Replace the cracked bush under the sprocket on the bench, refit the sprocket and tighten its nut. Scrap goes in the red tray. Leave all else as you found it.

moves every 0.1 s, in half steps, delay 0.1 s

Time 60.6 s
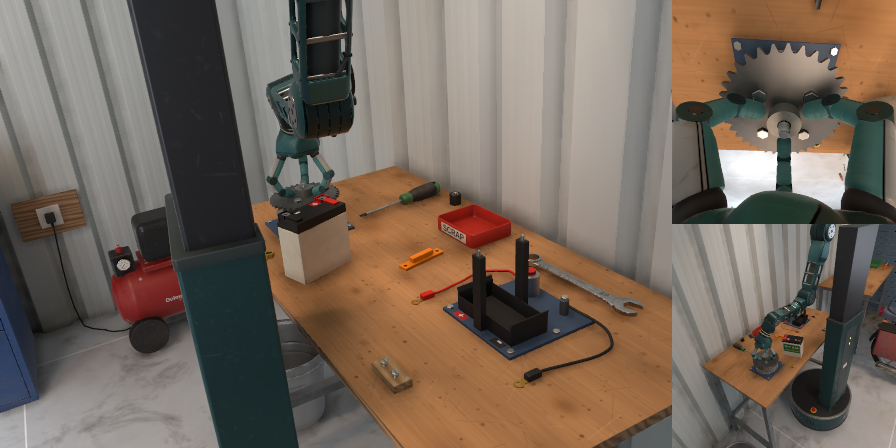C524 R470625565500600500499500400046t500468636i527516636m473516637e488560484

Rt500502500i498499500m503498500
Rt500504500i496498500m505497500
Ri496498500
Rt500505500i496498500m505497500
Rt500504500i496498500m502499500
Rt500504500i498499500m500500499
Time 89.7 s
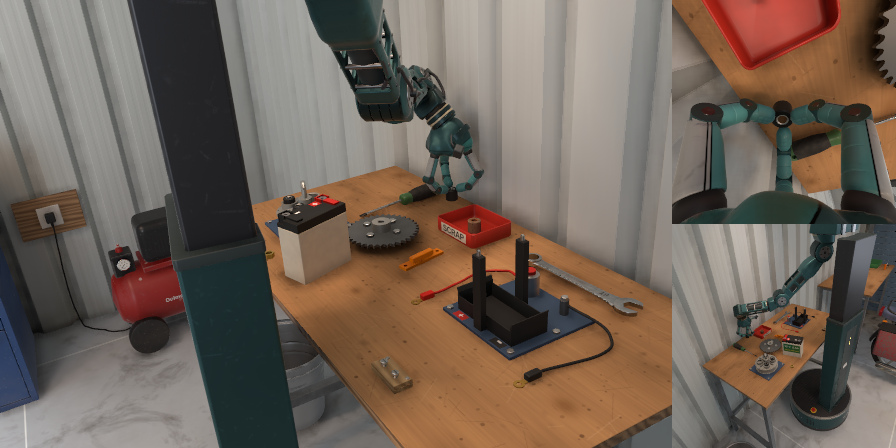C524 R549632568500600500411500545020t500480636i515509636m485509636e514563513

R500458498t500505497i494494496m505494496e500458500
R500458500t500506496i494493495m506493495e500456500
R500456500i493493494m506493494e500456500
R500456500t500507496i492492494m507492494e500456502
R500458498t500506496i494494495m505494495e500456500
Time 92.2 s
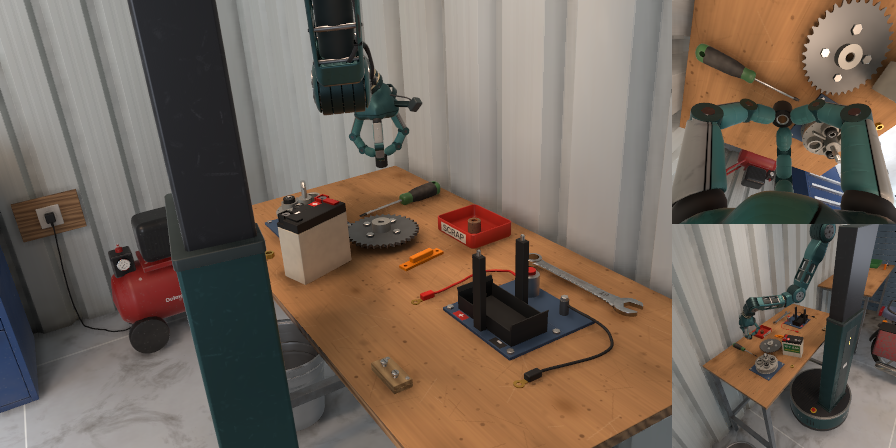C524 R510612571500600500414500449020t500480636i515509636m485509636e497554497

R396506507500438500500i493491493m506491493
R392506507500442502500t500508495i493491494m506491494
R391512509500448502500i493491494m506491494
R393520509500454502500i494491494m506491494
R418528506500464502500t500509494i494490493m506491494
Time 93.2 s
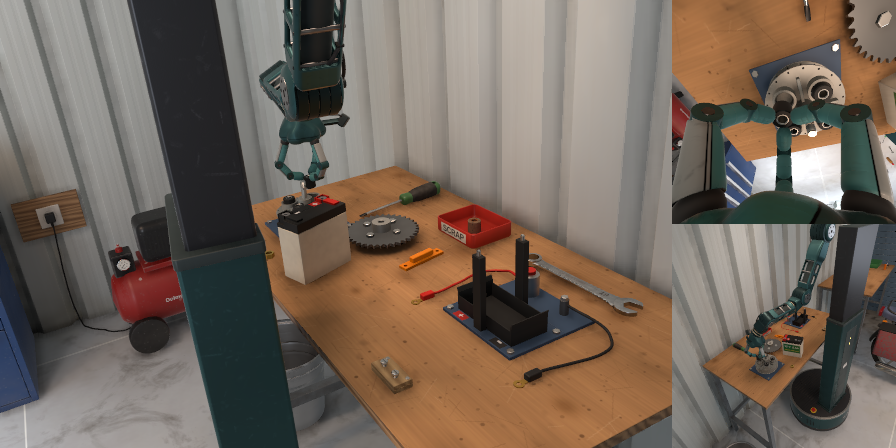C524 R472621574500600500465500406020t500480636i515509636m485509636e485555495

Rt500509494i494490494m506490494
Ri494490494m506490494
Ri494490494m506490494
Rt500508495i494490494m506490494
Ri494490494m506490494
Ri494490494m506490494
Rt500509494i494490494m506490494
Ri494490494m506490494
Ri494490494m506490494
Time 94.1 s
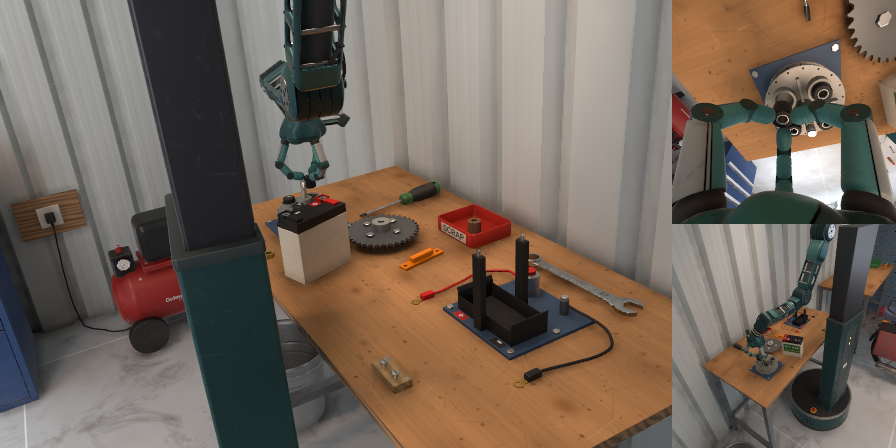C524 R472621574500600500464500407020t500480636i515509636m485509636e485555494

R500508498t500508495i494490494m506490494
R498522498i494490494m506490494
R496528498i494490494m506490494
R496524498i494490494m506490494
R498520498i494490494m506490494
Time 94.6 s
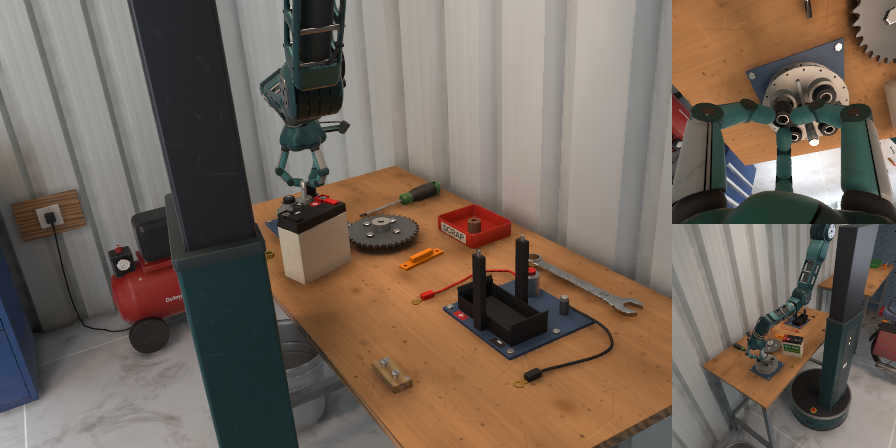C524 R472625573500600500464500407020t500480636i515509636m485509636e485555495

R500518500i494490494m506490494
R498520498i493490493m506491494
R498518500t500507496i494491494m504492495
R498512500t500505497i495492495m503494496
Rt500506496i494492494m504493495
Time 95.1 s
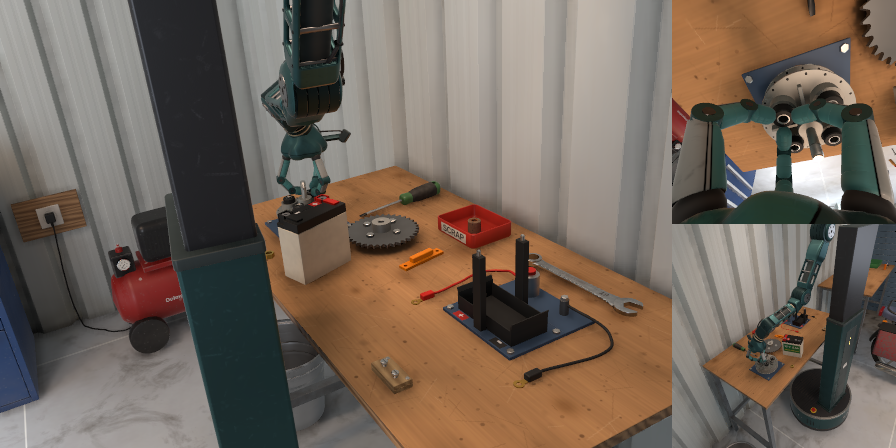C524 R472629573500600500464500407020t500480636i516509636m485509636e484554496

R498504498t500507496i493491494m505492495
Rt500508495i492490493m506492494
Ri492490493m506492494
R500500500i492490493m506492494
Rt500507496i492490494m506492495
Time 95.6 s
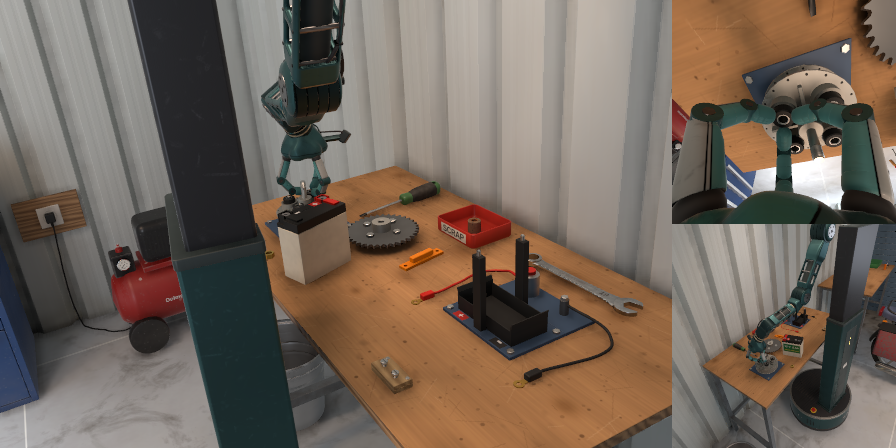C524 R472630573500600500464500407020t500480636i516509636m485509635e484554496

Rt500508495i492490494m506491495
Ri492490494m506491495
R500500500i492490493m506491494
Ri492490493m506491494
Ri492490493m506491494
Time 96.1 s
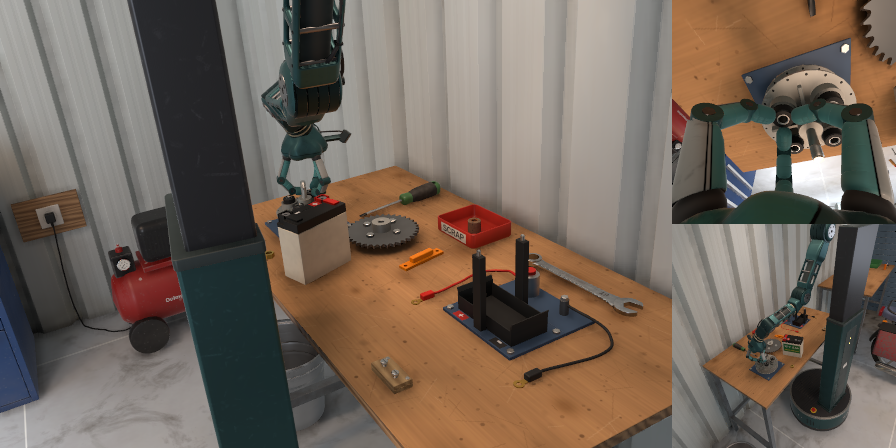C524 R472629573500600500464500407020t500480636i516509636m485509636e485554496

Ri492490493m506491494
Rt500506496i494493495m504494496
R498502500t500502499i498498499m501498499
R498504498t500499500i501500500m499500500
Rt500498500i501501500m499501500
Rt500497500i502501500m498501500
R498502500t500497500i503502500m497502500
Rt500495500i505503500m495503500
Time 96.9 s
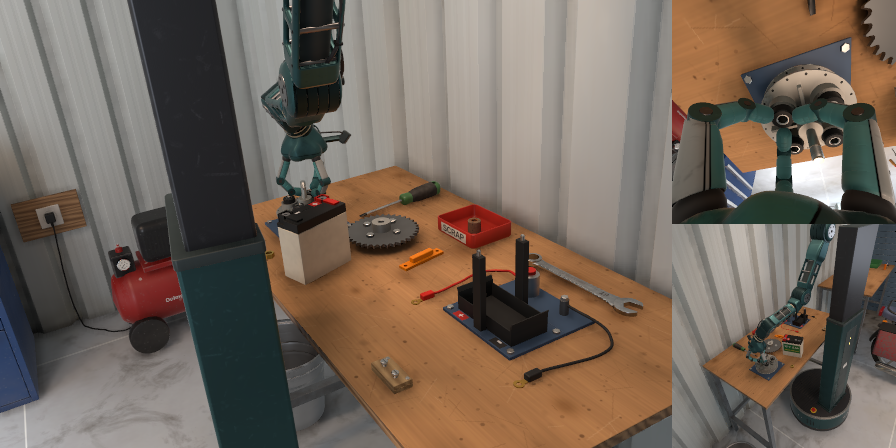C524 R472630573500600500464500407024t500478636i517510636m484509636e484554496

Rt500497501i506504501m495503501
Ri506503501
hold
R500496500
R500486500
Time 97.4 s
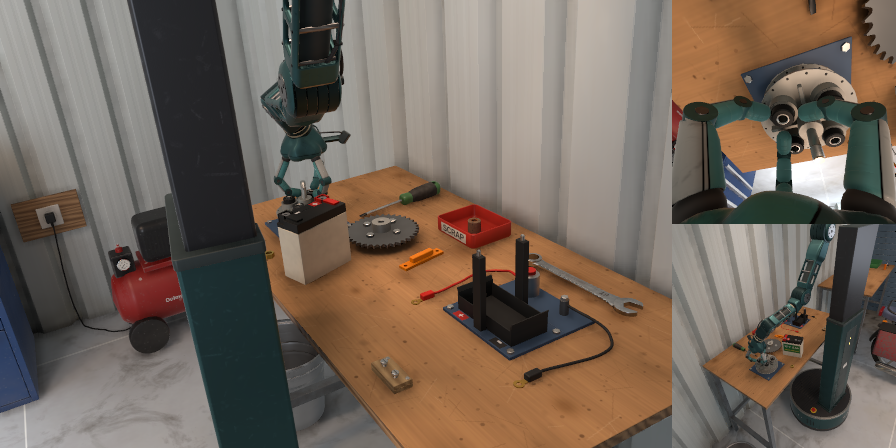C524 R472630573500600500464500407035t500474637i523513636m479512636e484554496

R502470500i500500501
R504450496i498499500
R513436489
R531434471
R554446453
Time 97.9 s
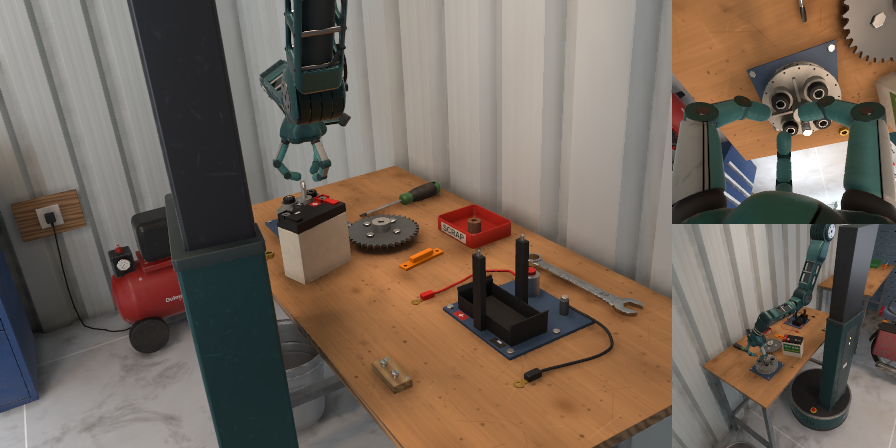C524 R474618572500600501464501407035t500474637i523513637m479512637e486556493

R569466439
R575484434
R577496432
R577502434
R575510434
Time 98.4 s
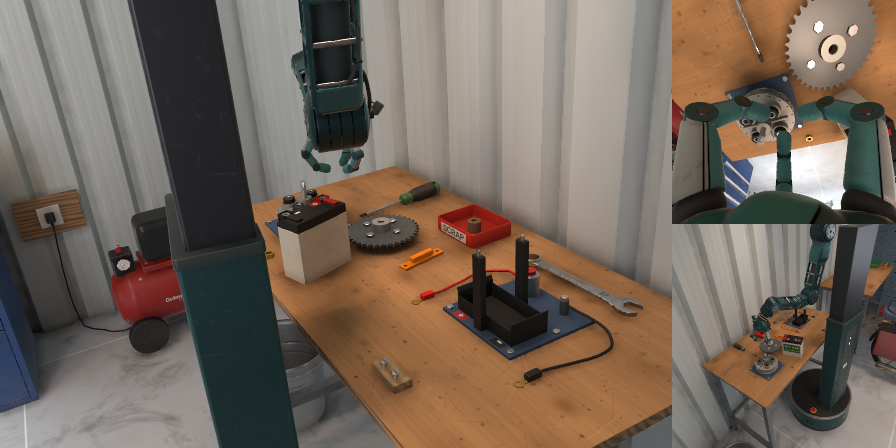C524 R492612555500600501464500407034t500474637i522513637m479512637e494563476

R573520435
R563540445
R548554458
R527556475
R513544489
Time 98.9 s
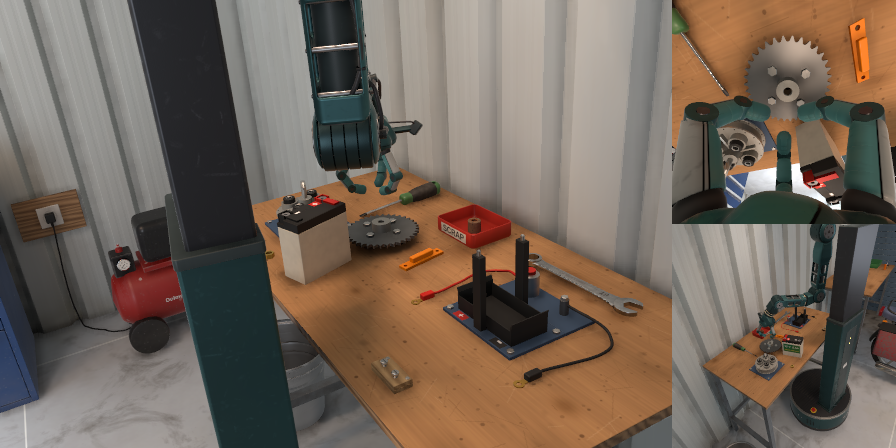C524 R508621541500600500464500407034t500474637i522513637m479512637e497565460

R502524498
R500508500
hold
hold
hold
hold
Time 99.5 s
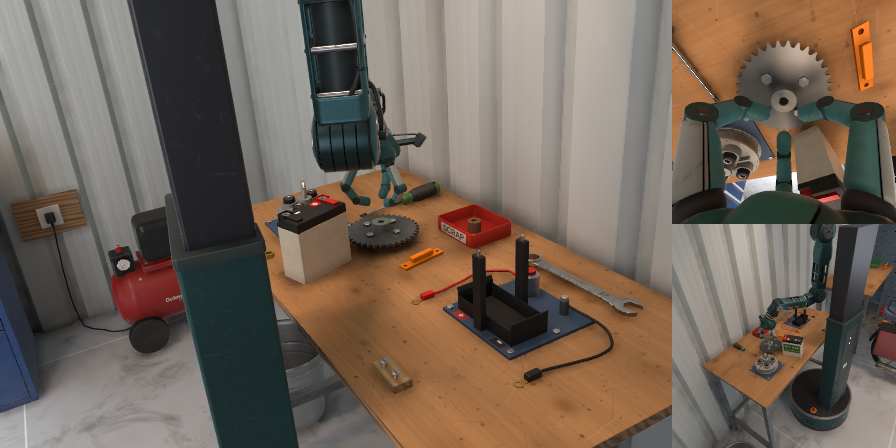C524 R509625540500600500464500407034t500474637i522513637m479512637e497565458

hold
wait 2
R502522500500504500500t500497500i503502500m497502500
R502544500500508500500t500494500i505503500m494504500
R500552500500508500500
R500548502
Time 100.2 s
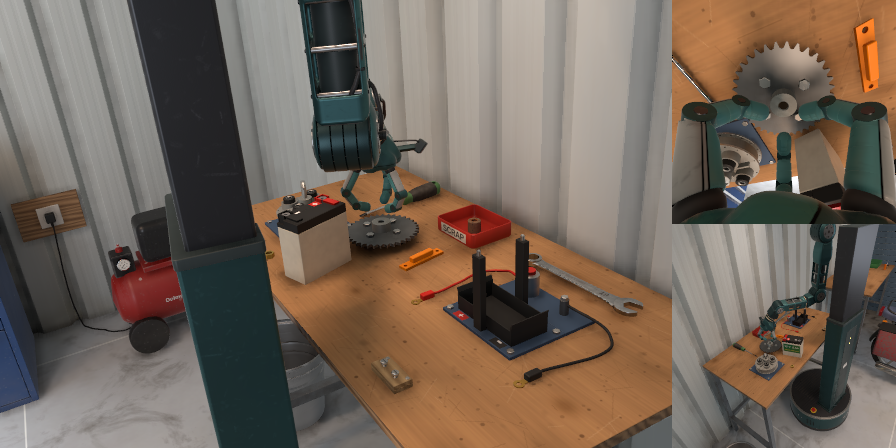C524 R509630540500600500461500408040t500471637i525514637m476514637e497565459

R500538500500502500500
R500528500
R500514500
hold
R500500500
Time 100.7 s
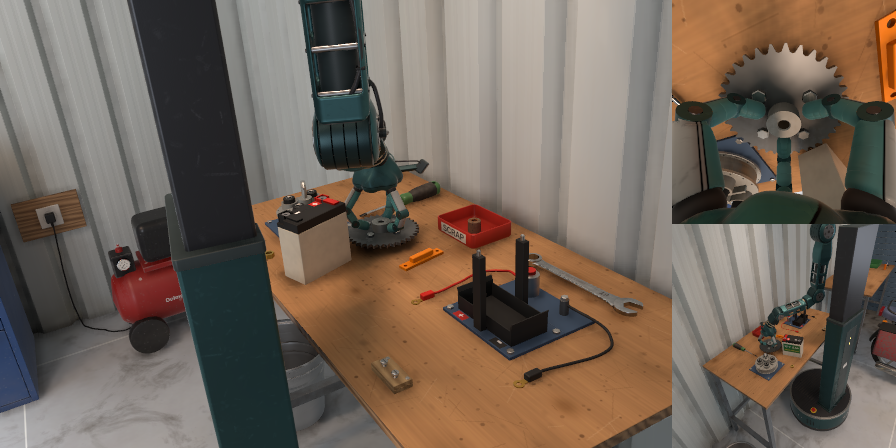C524 R509639541500600500459500409047t500468637i527516637m472516637e497565461

hold
Rt500502500i497498500m503499500
Rt500504500i496497500m504497500
Ri496497500
Rt500505500i495497500m504497500
Rt500505500i496497500m504497500
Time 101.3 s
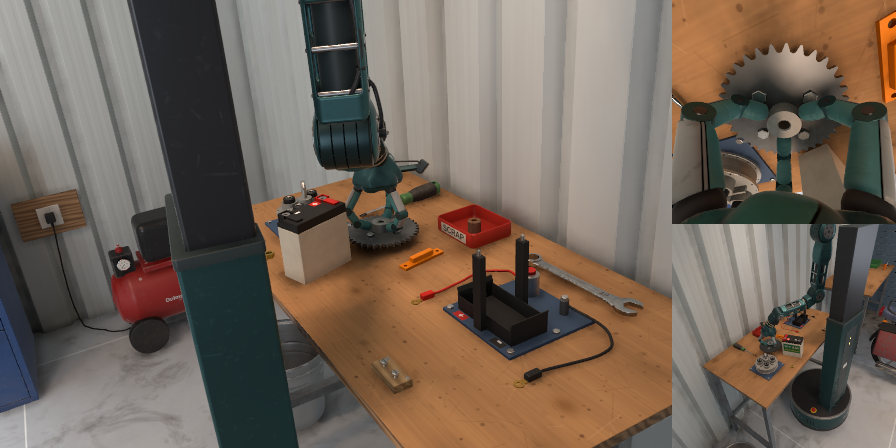C524 R509639541500600500459500409038t500472637i523513637m476514637e497565461

Ri499500500m502499500
Rt500502498i495497497m505497497
Rt500509493i484491489m515491489
Rt500513491i480488485m520489485
Rm518489487
Rt500513492m519489486
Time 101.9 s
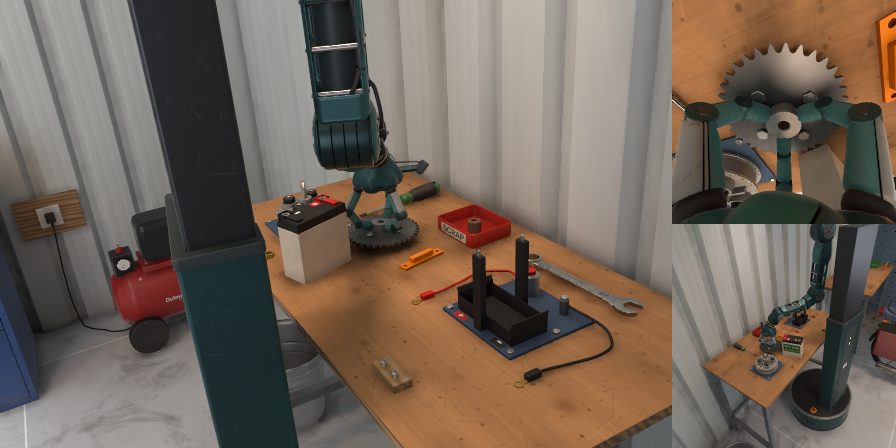C524 R509639541500600500460500409032t500475636i521512636m479512636e497565461

Rt500515491i478488484m521488484
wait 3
Rt500517489i476486481m524486481
hold
hold
Rt500517488i475486479m525486480
Rt500516489i477487481m523487482
R500498502t500513492i481489486m519489486
Rt500515491i478488483m522488484
Rt500512493i482490487m518490488
hold
hold
R498484500
R498470500
R498448502500498500500t500513492i481489486m519489486
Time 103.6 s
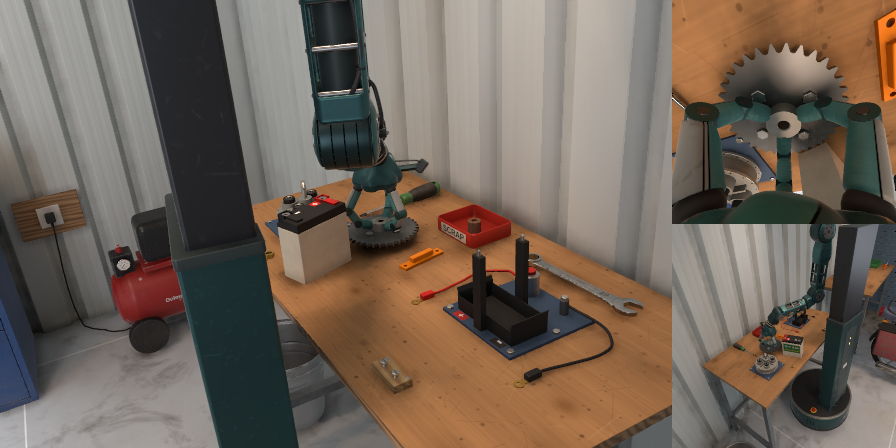C524 R509638541500600500459500409032t500475636i521512636m479512636e497565461

R498424502500496500500t500515490i478488483m522488483
R492404506500492500500t500517489i476486481m524486481
R481392511500488500500t500518488i475486479m525486479
R463394522500486500500
R448404534500484500500
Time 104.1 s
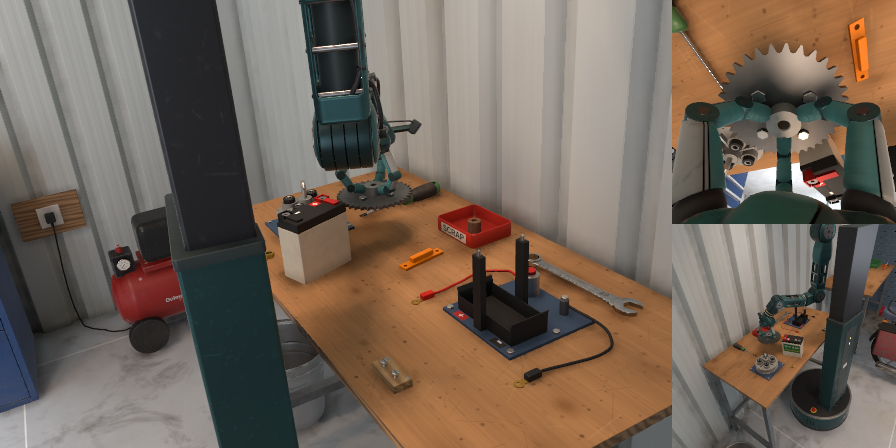C524 R506616542500600500466500406032t500476636i521512636m479512636e497565460

R430426545500482500500
R415450552500480500500
R405474556500478500500
R403488557500478502500
R405500558500478502500
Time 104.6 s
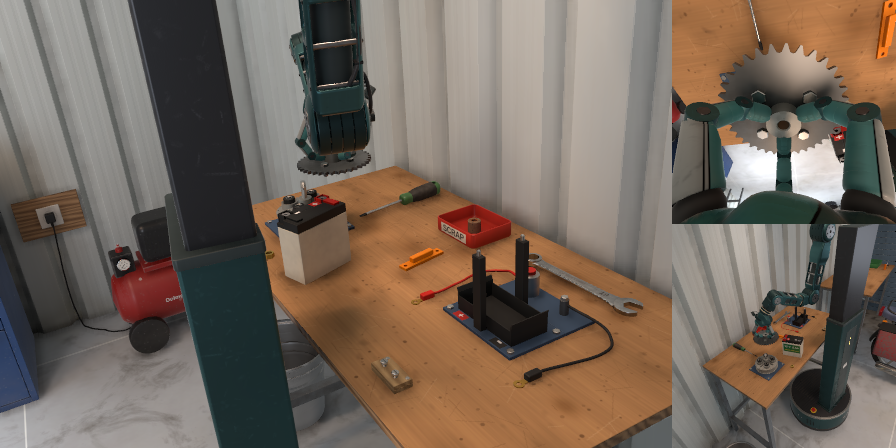C524 R485604555501600499483500401032t500476636i521512636m479512636e494563473

R415510552500480502500
R440522535502486500500
R469528517502492500500
R492520504
R500504500502498502500
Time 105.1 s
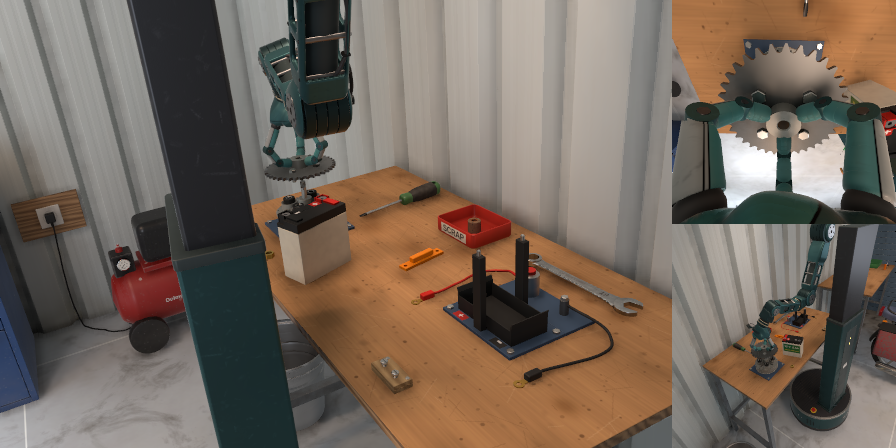C524 R469610565501600499496499400032t500476636i521512636m479512636e488559485

R502494498
hold
hold
hold
hold
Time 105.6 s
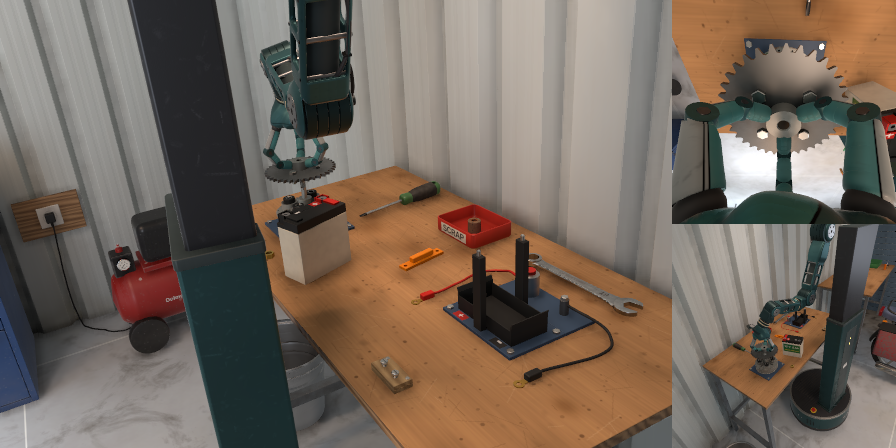C524 R469610565500600500497500400032t500476636i521512636m479512636e488559484

hold
hold
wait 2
R500496498
hold
hold
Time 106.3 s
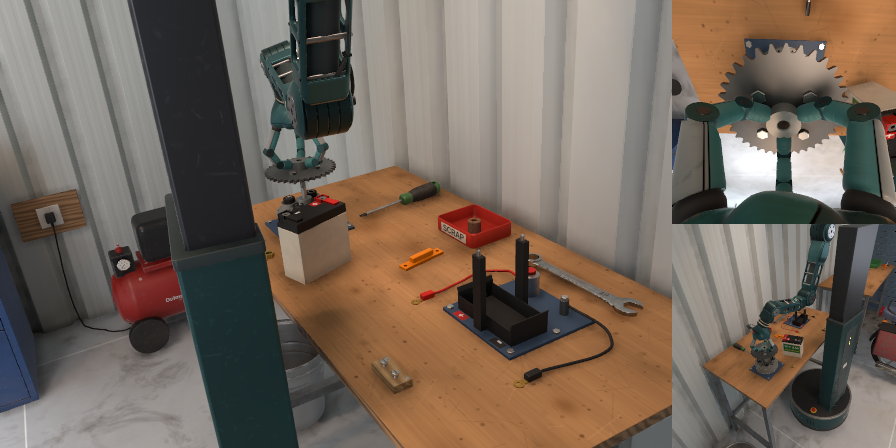C524 R469610565500600500497500400032t500476636i521512636m479512636e488560484

hold
R500504498
R500516496
R502524496
R500524498
R500524498
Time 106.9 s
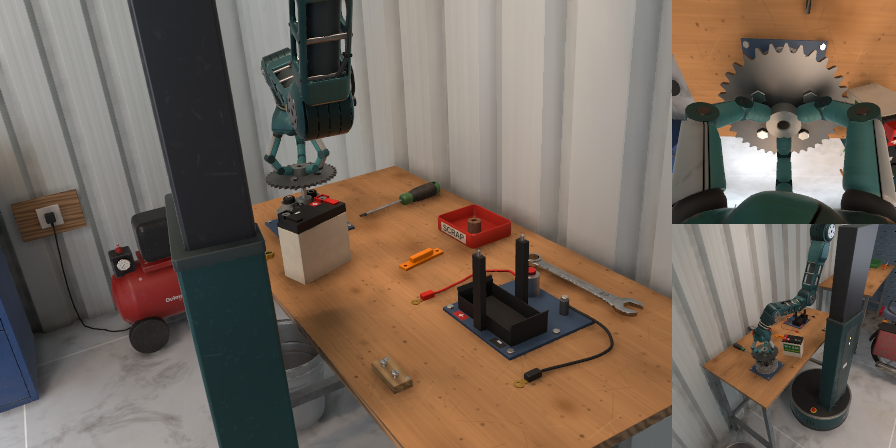C524 R469614564500600499497500400032t500476636i521512636m479512636e488560484

R500524498
R500522498
R500518498
R500516498
R500514498
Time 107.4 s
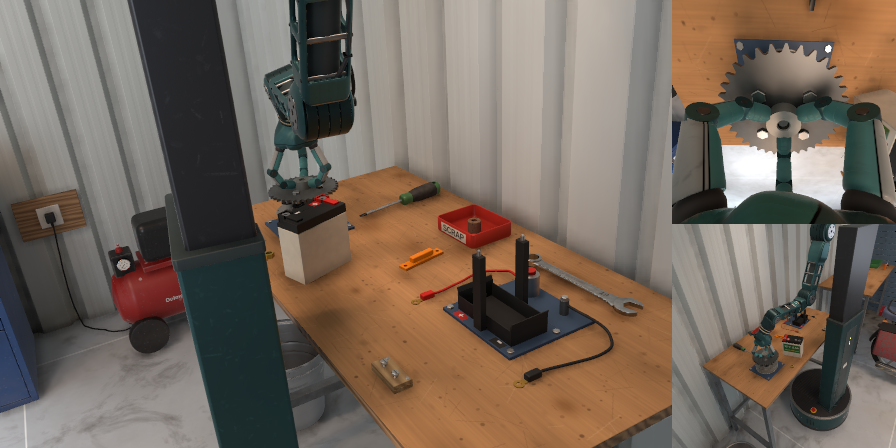C524 R470621564500600500497500400032t500476636i521512636m479512636e488560484

R500512498
R500510498
hold
hold
hold
